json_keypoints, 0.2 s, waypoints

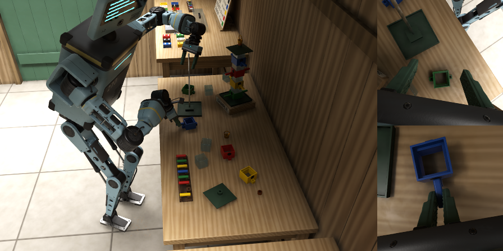R 401 72 796, 35 25 -90, 58 -81 0, 11. L 345 389 975, -16 -41 -90, -93 37 -1, 72. Base. Camera 965 -1355 1968, -26 74 -61, 95 33 -1
{"right": {"points": [359.4, 41.3, 904.4, 392.2, 84.3, 796.1, 410.2, 59.3, 796.0]}, "left": {"points": [363.8, 437.3, 1082.8, 302.4, 406.0, 974.3, 387.9, 371.4, 975.1]}, "base": [0.0, 0.0, 0.000]}

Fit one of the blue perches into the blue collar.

{"right": {"points": [359.4, 41.2, 895.3, 395.4, 79.9, 787.1, 407.1, 63.7, 787.0]}, "left": {"points": [363.7, 437.1, 1082.8, 302.3, 405.8, 974.3, 387.7, 371.2, 975.1]}, "base": [-0.1, 0.0, 0.000]}
